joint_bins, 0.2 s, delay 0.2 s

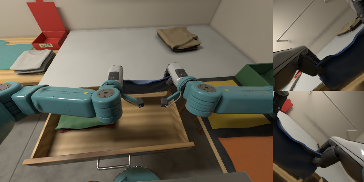R joints 73 53 -82 141 0 -88 86, 501 -172 940, 52 0 -86, 86 0 52, 2, tips 17 33 125, 22 50 126, 7 51 126. L joints 80 22 -89 127 2 -105 90, 505 36 941, 51 0 -86, -86 0 -51, 2, tips 16 -33 126, 21 -49 125, 2 -50 125. Torso joints 242. Base. Head -5 52. Camera 170 -7 1289, 61 -5 -79, -9 -100 0

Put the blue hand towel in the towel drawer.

125 128 126 124 123 132 129 0 128 128 128 128 128 128 128 128 128 126 129 126 125 124 132 129 0 128 128 128 128 128 128 128 128 128 128 128 128 128 128 128
